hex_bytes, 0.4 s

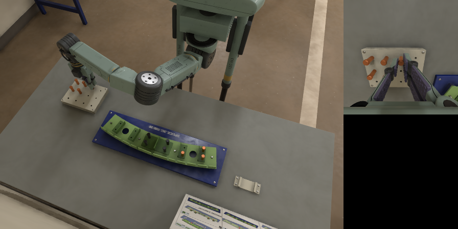R -412 899 689, 0 100 0, 94 0 -35, 13. Base. Camera 1823, -3 87 50, 100 3 0

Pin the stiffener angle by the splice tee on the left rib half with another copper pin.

80080C722800800800EE0800800800
